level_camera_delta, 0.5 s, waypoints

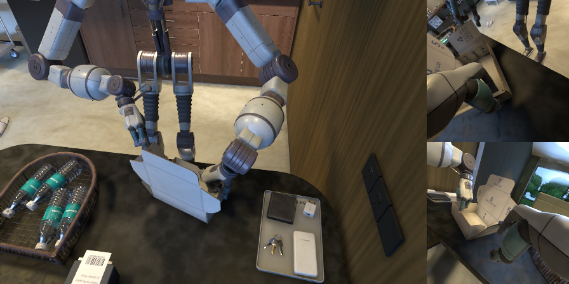R -261 807 809, 28 90 -33, 14 -38 -92, 29, tips 21 24 154, 22 92 155, 9 54 92. L 28 876 633, 21 97 -10, 89 -23 -40, 0, tips 20 -45 154, 25 -68 150, 9 -56 73. Base. Camera 910, 0 70 72, 100 0 0

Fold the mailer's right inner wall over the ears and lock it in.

R516493489496492505501t500499500i499500500m500500500 L499517503502500500501t505462483i503516493m500500506
